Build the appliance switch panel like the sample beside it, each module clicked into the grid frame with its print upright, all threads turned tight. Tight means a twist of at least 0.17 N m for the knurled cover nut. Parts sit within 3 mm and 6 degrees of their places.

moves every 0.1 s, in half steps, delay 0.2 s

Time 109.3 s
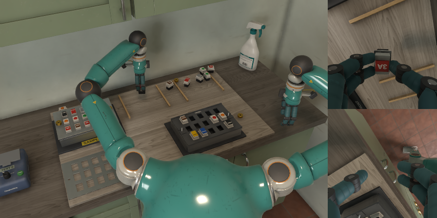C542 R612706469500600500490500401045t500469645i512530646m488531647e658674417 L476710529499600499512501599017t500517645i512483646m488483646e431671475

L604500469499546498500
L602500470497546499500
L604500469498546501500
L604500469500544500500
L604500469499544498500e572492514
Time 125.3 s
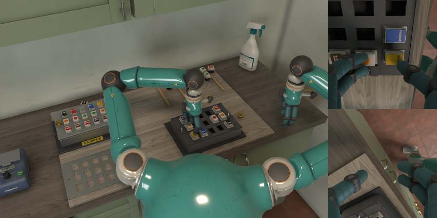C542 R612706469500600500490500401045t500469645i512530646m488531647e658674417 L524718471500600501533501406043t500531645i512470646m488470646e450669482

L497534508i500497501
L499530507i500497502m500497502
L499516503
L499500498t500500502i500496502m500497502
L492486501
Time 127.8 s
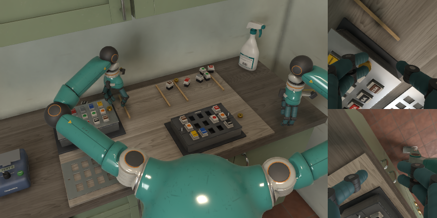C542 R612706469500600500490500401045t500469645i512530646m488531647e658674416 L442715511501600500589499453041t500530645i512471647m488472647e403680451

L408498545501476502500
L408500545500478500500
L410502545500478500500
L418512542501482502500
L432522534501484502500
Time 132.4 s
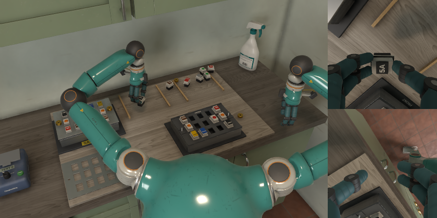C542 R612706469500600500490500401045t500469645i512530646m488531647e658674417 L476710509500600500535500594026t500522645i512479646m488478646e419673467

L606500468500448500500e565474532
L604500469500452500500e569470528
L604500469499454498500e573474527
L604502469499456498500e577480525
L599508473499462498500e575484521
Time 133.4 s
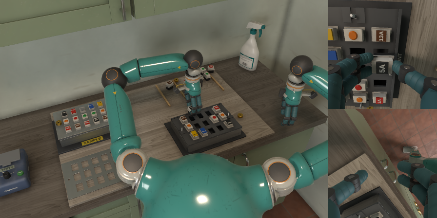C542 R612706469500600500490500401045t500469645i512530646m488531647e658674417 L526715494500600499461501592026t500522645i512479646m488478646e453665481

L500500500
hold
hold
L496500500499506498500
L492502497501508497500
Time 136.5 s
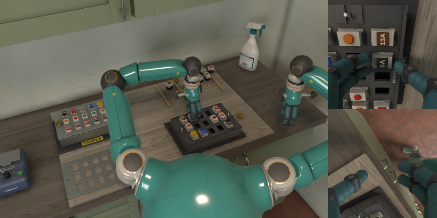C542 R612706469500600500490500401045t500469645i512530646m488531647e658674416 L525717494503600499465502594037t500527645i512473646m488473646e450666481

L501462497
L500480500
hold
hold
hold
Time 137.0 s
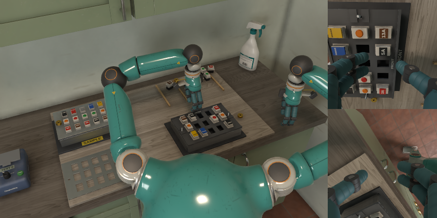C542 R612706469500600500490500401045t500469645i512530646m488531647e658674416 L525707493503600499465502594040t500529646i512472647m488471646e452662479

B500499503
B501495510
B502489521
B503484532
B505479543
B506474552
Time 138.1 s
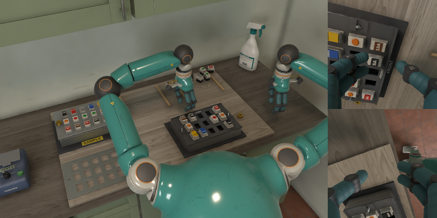C542 R605706491500600500516500401045t500469645i512530646m488531647e663674457 L515707493503600500442502582040t500529646i512472647m488471646e447662459

B508466571
B508467568
B507469563
B506472556
B505476549
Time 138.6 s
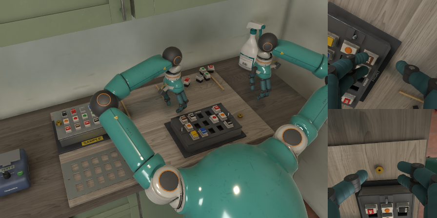C542 R593706511500600500539500408045t500469645i512530646m488531647e659674488 L505707490503600500424502565040t500529646i512472647m488471646e448662443

B505480540
B503485530
B502491519
B501496508
hold
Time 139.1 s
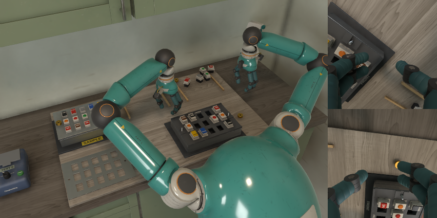C542 R582706524500600500555500417045t500469645i512530646m488531647e651674513 L499707488503600501414502550040t500529646i512472647m488471646e451662429

hold
hold
hold
R486502512 L486498486
R467502526500498500500t500503500i500496500m500495499 L469494471
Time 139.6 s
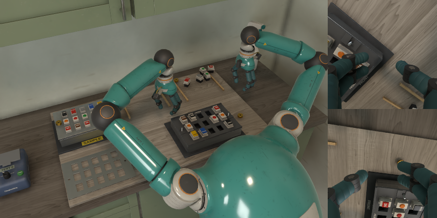C542 R581706524500600500556500417045t500469645i512530646m488531647e651674513 L499707487503600501413502550040t500529646i512472647m488471646e452662429

R449502540500492500500t500504500i500495500m500494499 L452492455500506500500
R437502551500488500500t500504500 L440490442500514500500
R428504557500484500500t500504500i500496500m500496500 L432488433501522502500
R423504561502482499500m500498500 L429486430499528503500
R423506561502480499500t500511497i500492498m500492498e418494526 L428486428499532503500
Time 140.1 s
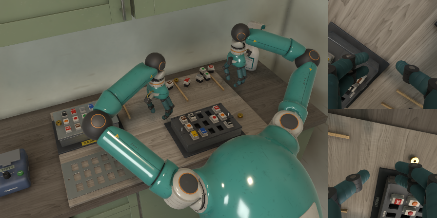C542 R569707534500600499561500421036t500473645i512526646m488526646e636673521 L487705476502600501417501556040t500529646i512472647m488471646e442665414

R424506563502478499500t500503500i500498500m500498500e416494521 L426486428499534503500
R422502564503476501500t500510497i500492498m500491498 L426486428499534503500
R421504562501476502500t500496502i500503501m500503501 L429488431498534501500
R421504562501478502500m500503501 L433488436498530501500
R424504563503478501500 L439490440499524503500
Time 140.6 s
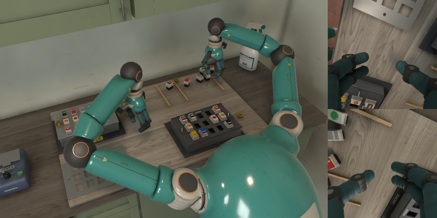C542 R548708551500600499576499435020t500482643i512519645m488519645e612673527 L467701456501600501438500578040t500529646i512472647m488471646e435670392

R427506560503480501500 L456492455499516503500
R432508555502482499500 L471494471498510501500
R446526543502482499500t500499500 L484496487
R464550529503484501500 L494500496
R481556518503490501500 L502500499
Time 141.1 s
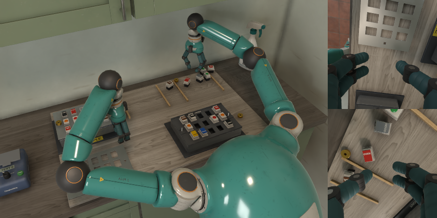C542 R530710565500600499586499449030t500476646i512523646m488523646e587674525 L455699444500600500452500588040t500529646i512472647m488471646e434673380

R495546509501494502500
R498526501501496502500
hold
hold
hold
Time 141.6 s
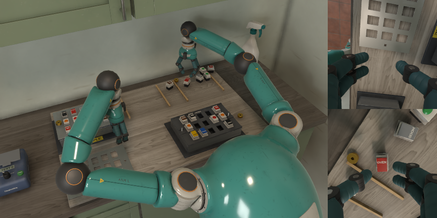C542 R524721570500600500591500458031t500475646i512523646m488523646e582680526 L455698444500600500452500588040t500529646i512472647m488471646e434673380

R501520502
R500542504500502500500
R501548504
R501540502t500504500i500496500m500496500
R500524500t500511500i500489500m500489500
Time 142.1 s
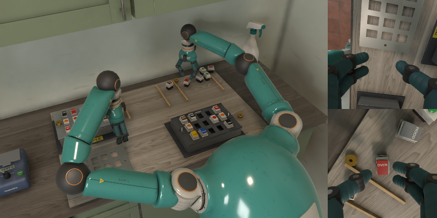C542 R524727570500600500590500457031t500475646i512523646m488523646e584684527 L455698444500600500452500588040t500529646i512472647m488471646e434673380

Rt500504499i500498500m500497500
R500500500t500502500i500498500m500498500
Rt500504499i500498499m500498499
Rt500509497i500493498m500493498
Rt500513495i500490497m500489497
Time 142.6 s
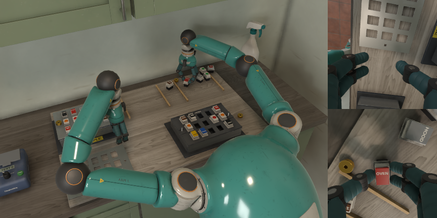C542 R524731570500600500590500457021t500481645i512519647m488519647e585685528 L455698444500600500452500588040t500529646i512472647m488471646e434673380

Rt500513495i500489497
Rm500490496
hold
R500496500
R500478500m500490497
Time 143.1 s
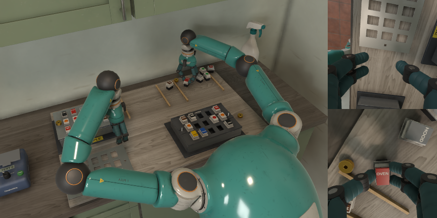C542 R524731570500600500590500457017t500483645i512517647m488517646e585685528 L455698444500600500452500588040t500529646i512472647m488471646e434673380

R499456498
R499430496500488500500
R503416490500470500500
R509424468500444500500
R517444446500424500500
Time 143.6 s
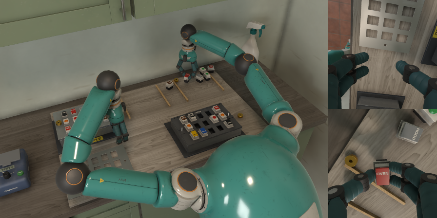C542 R524720570500600500593500463017t500483645i512517647m488517647e582679525 L455698444500600500452500588040t500529646i512472647m488471646e434673380

R523470433500416500500e565482511
R523490428500416500500e568480507 Le503494497
R522500426499414498500e562486503
R521500429500414500500e551492503
R520502432498416501500
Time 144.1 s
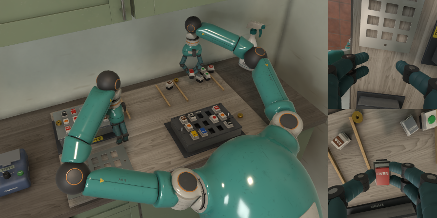C542 R529710554500600501594500534017t500483645i512517647m488517647e597673526 L455698444500600500452500588040t500529646i512472647m488471646e434672379

R519500434498416501500
R518500437497414499500
R518500439499414498500
R518500439500416500500
R520500438498416501500e523498499
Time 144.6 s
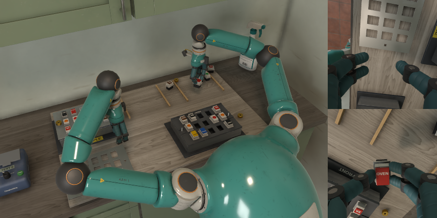C542 R535710535500600500540500592017t500483645i512517647m488517647e607674527 L455698444500600500452500588040t500529646i512472647m488471646e434672379

R518500437498414501500e523484493
R518500437498414501500e519484493
R518500437500416500500
R520498436500416500500
R520500436500414500500
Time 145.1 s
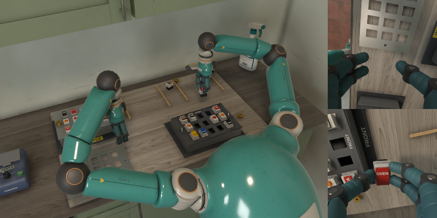C542 R540710518499600500461500592017t500483645i512517647m488517647e612672526 L455698444500600500452500588040t500529646i512472647m488471646e434672379

R519500434500414500500e503502501
R519500430497416499500e498500501
R520500427497416499500e494500500
R521500425500414500500e487500501
R524500421501414502500e483500500
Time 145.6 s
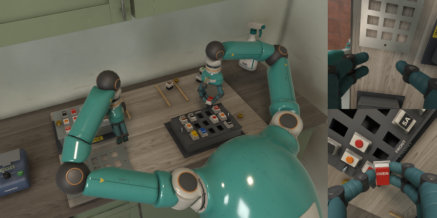C542 R546710501499600500410499543017t500483645i512517647m488517647e613673527 L455698444500600500452500588040t500529646i512472647m488471646e434672379

R524508419500422500500e478504504
R522518426498432501500e473506502
R513528452498456501500e482508503
R504532479499482498500
R502522495
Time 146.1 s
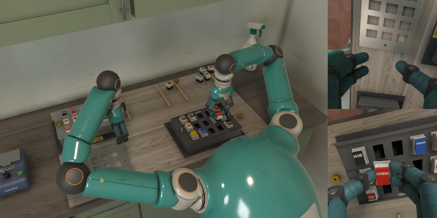C542 R553713479499600500406499465017t500483645i512517647m488517647e607674527 L455698444500600500452500588040t500529646i512472647m488471646e434672379

hold
hold
hold
R504502499499500503500
R510506498500498504500
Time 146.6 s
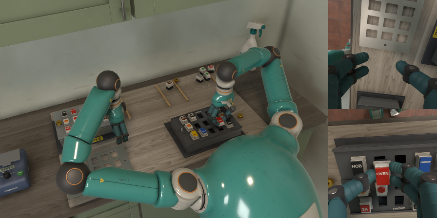C542 R553716477500600499408499461017t500483645i512517647m488517647e606675528 L455698444500600500452500588040t500529646i512472647m488471646e434672379

R508506499
R503504501
R500506500
R500508500
R500510500
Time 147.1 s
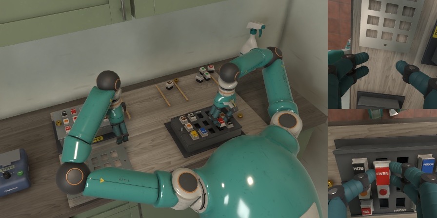C542 R554718477498600499408497461017t500483645i512517647m488517647e608676528 L455698444500600500452500588040t500529646i512472647m488471646e434672379

R500510500
hold
hold
hold
R500508500t500518492i500485494m500485494
R500516500t500523489i500481492m500481492
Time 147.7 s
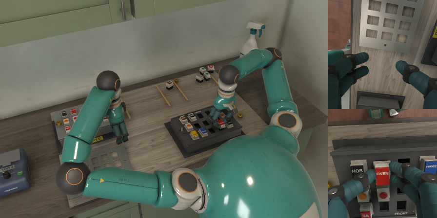C542 R554720477498600499408497461017t500483645i512517647m488517647e608677528 L455698444500600500452500588040t500529646i512472647m488471646e434672379

R500520500t500524489
R500522500t500518492i500485494m500485494
Rt500506498i500495499m500495499
R500504500t500499500i500501500m500501500
R501496502t500498500i500502500m500502500
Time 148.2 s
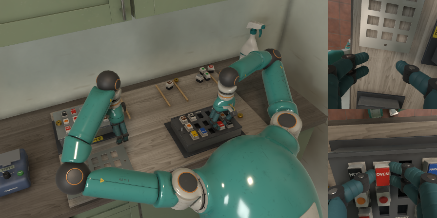C542 R554722477497600499408497461016t500483645i512517646m488517646e608678529 L455698444500600500452500588040t500529646i512472647m488471646e434672379

R503486501t500499500i500501500m500501500
R509476505501500497500t500499500i500501500m500501500
R519474510502500495500t500494500i500506500m500506500e519482494
R530484516t500488500i500511500m500512500
R535496516
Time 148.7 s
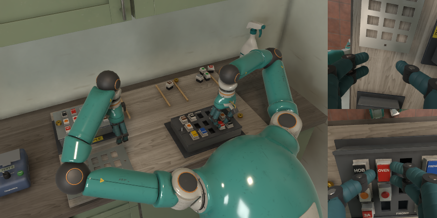C542 R556719478499600500408499460021t500481645i512519647m488519646e609677529 L454698444500600500452500588040t500529646i512472647m488471646e434672379

R523510510m500507500
R507518501i500503500
R495528498
R492538497i500503501
R495536498i500506502m500505502
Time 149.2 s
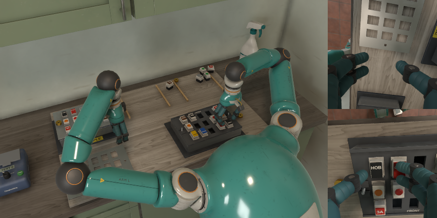C542 R561719480499600500408499461041t500469645i512527645m488528645e617677528 L455698444500600500452500588040t500529646i512472647m488471646e434672379

R500524500i500507503m500506503
R505510502i500509504m500508504
R509494505t500499501i500511505m500509505
R504480511500504496500i500510504m500509504e507488495
R498470522501514497500i500503501m500502501e510482492
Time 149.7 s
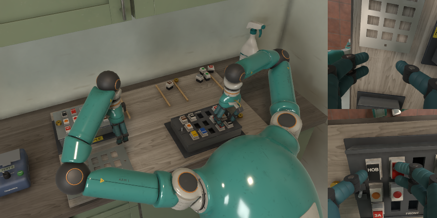C542 R561720481499600500408499461044t500469645i512530647m488530647e617678528 L455699444500600500452500588040t500529646i512472647m488471646e434672379

R491472547501542497500t500505499i500492498m500493498e521488494
R487484570500568500500t500503499i500494498m500495498
R485496580500580500500t500509498i500492498m500492498
R486500579500586500500t500499500i500499500m500499500
R486500572500586500500t500498501e517498495
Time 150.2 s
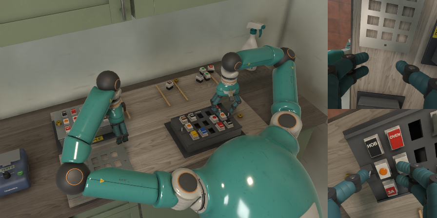C542 R559714492500600500400500497040t500471645i512529647m488529647e621676527 L455698444500600500452500588040t500529646i512472647m488471646e434672379

R486500568502586499500m500502500e511494496
R487500565502586499500i500501500e506496498
R489502563500586500500m500501500e504498499
R488502561500584500500
R488500561502584499500
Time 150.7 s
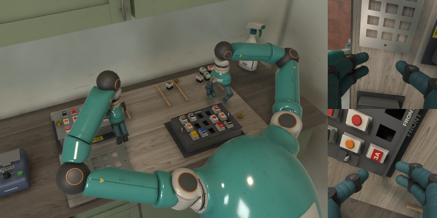C542 R555714511500600499430501571041t500470646i512528647m488528646e625676526 L455698444500600500452500588040t500529646i512472647m488471646e434672379

R489498558502586499500
R489500558501586502500
R489500558501584502500e489494500
R488500556500584500500e487494501
R488500556502586499500e486496502
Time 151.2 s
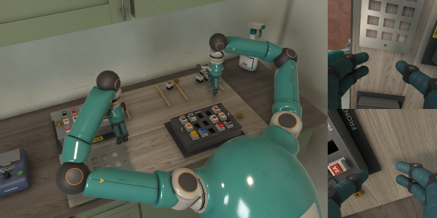C542 R551714530500600499511501599041t500470646i512528647m488528647e623676526 L455698444500600500452500588040t500529646i512472647m488471646e434672379

R489502558502586499500e482498503
R489500558500584500500e481494501
R489500558500584500500
R489500558500586500500
R488500561502586499500
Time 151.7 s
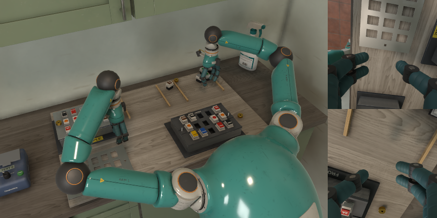C542 R548714544500600499575501567041t500470646i512528647m488528647e619675527 L455698444500600500452500588040t500529646i512472647m488471646e434672379

R487500564502586499500
R487500564500584500500
R486500568500584500500
R487502570502586499500
R485510571502584499500
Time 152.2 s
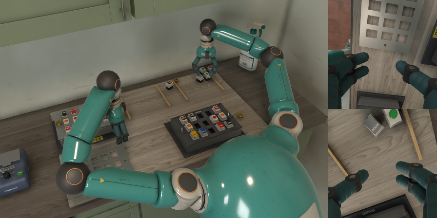C542 R544714563500600499599500484041t500470646i512528647m488528647e607675528 L455698444500600500452500588040t500529646i512472647m488471646e434672379

R486520566502578499500
R492530544502560499500
R497532519503540501500
R500522506501520502500
R501508502500506500500
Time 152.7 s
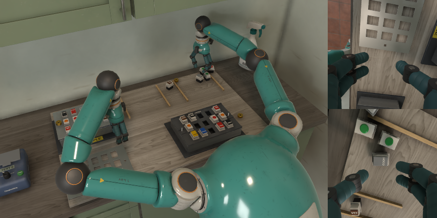C542 R541720577500600500570500429041t500470646i512528647m488528647e595678528 L454698444500600500452500588040t500529646i512472647m488471646e434672379

hold
hold
R500520500
R501542502500498500500e512508504
R501548504e512510504
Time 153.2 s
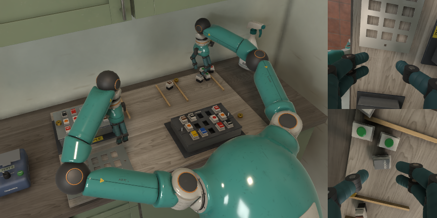C542 R541723577500600500568500427041t500470646i512528647m488528647e596680529 L454698444500600500452500588040t500529646i512472647m488471646e434672379

R501540504e510514504
R501524502e506514504
R500506500
hold
R499500498502500499500t500505500i500496500m500496500
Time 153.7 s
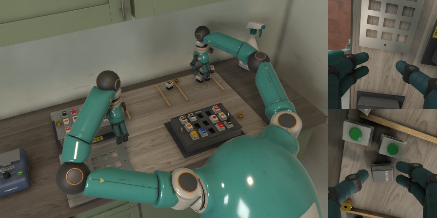C542 R541731578500600500569500427041t500470646i512528647m488528647e598682530 L455698444500600500452500588040t500529646i512472647m488471646e434672379

R498500501t500509500i500493500m500492500
Rt500505499i500497500m500497500
Rt500503500i500498500m500498500
Ri500495500
Rt500501500
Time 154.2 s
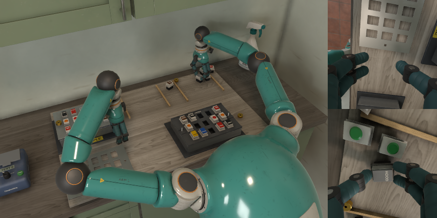C542 R541731578500600501569500427031t500476645i512524647m488524647e598682530 L455698444500600500452500588040t500529646i512472647m488471646e434672379

Ri500499500
Rt500507498i500497499m500495499
Rt500512496i500494498m500492498
Rt500514495i500491497m500490497
Ri500490497
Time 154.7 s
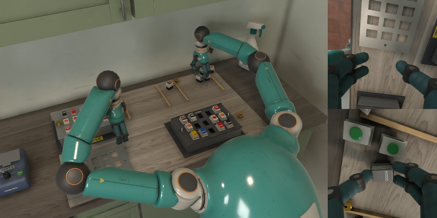C542 R541731578500600501569500427028t500478645i512523647m488523647e598682530 L455698444500600500452500588040t500529646i512472647m488471646e434672379

Ri500489496m500489497
R500496500
R502478499m500490497
R501456497
R500430496
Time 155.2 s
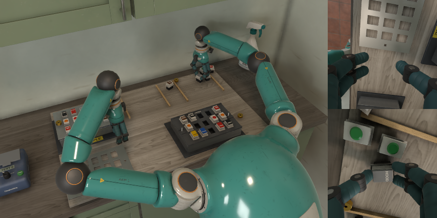C542 R541729578500600501569500427027t500478645i512522646m488522646e597681529 L455698444500600500452500588040t500529646i512472647m488471646e434672379

R500414489500502500500
R501422461498506501500
R501446428498508501500
R503472406500510500500
R503492395500510500500
